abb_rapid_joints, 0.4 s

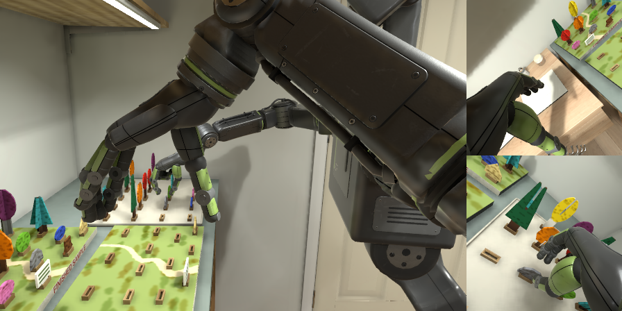R joints 84 63 -96 96 60 -39 38, 577 -311 908, 13 3 -99, 97 18 14, 25, tips 15 27 124, 23 67 125, 6 67 126, -10 41 66, -21 39 60. L joints 113 89 -75 126 -89 92 -143, 358 360 1141, 0 0 -100, -100 0 0, 96, tips 15 12 123, 21 -106 124, 4 -106 125, -13 -107 122, -28 -104 102. Torso joints 410. Base. Camera 239 682 1282, 12 -96 -24, -99 -13 2
T_ROB_R: MoveAbsJ [83.7,62.8,-96.5,95.8,59.8,-38.7,37.7], vmax, fine, tool0;
T_ROB_R: g_MoveTo 24.9;
T_ROB_R: Set_thumb [14.8,27.0,124.2];
T_ROB_R: Set_index [23.5,66.9,125.5];
T_ROB_R: Set_middle [6.1,66.8,125.6];
T_ROB_R: Set_ring [-9.7,40.7,66.2];
T_ROB_R: Set_little [-21.0,38.9,59.6];
T_ROB_L: MoveAbsJ [113.3,88.7,-74.7,126.1,-89.3,91.6,-142.7], vmax, fine, tool0;
T_ROB_L: g_MoveTo 96.0;
T_ROB_L: Set_thumb [15.0,12.0,123.1];
T_ROB_L: Set_index [21.1,-105.6,124.2];
T_ROB_L: Set_middle [4.0,-106.2,125.3];
T_ROB_L: Set_ring [-12.6,-106.9,121.5];
T_ROB_L: Set_little [-28.2,-104.4,102.2];
Set_torso [409.5];
Set_base [0.0,0.0,0.0];

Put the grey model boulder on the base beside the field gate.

T_ROB_R: MoveAbsJ [80.8,62.3,-96.6,94.6,57.3,-36.4,39.7], vmax, fine, tool0;
T_ROB_R: g_MoveTo 9.0;
T_ROB_R: Set_thumb [14.9,34.6,124.2];
T_ROB_R: Set_index [23.5,58.0,125.5];
T_ROB_R: Set_middle [6.0,56.7,125.6];
T_ROB_R: Set_ring [-9.8,40.7,65.7];
T_ROB_R: Set_little [-21.6,38.8,59.6];
